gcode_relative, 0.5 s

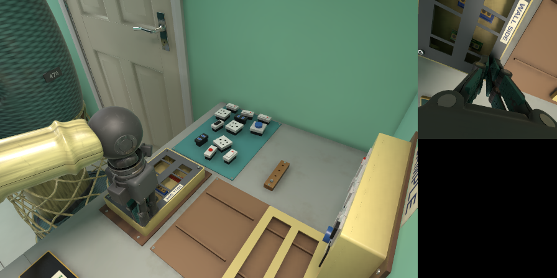R 651 -238 839, 0 2 -100, 99 -13 0, 7. Camera 924 -485 1321, -31 70 -64, 93 37 -4

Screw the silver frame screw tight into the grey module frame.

G91 G1 X12.4 Y-9.6 Z-0.2 A-0.1 B0.0 C-55.4 S0.0
